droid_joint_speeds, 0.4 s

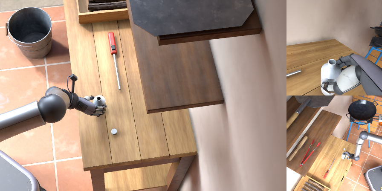R joints 110 37 21 107 41 71 27, 520 -320 62, 69 -10 -72, -14 -99 0, 40, tips 13 14 104, 18 67 105, 4 65 105, -11 61 102. Torso joints 800. Camera -60 -825 1789, 37 20 -91, 58 -81 6

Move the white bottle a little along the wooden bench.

[0.01, 0.00, 0.00, 0.01, 0.00, 0.00, 0.00, 0.38, 0.002, -0.037, 0.003, 0.002, 0.022, 0.001, 0.000, 0.022, 0.003, -0.001, 0.017, 0.002, 0.000]
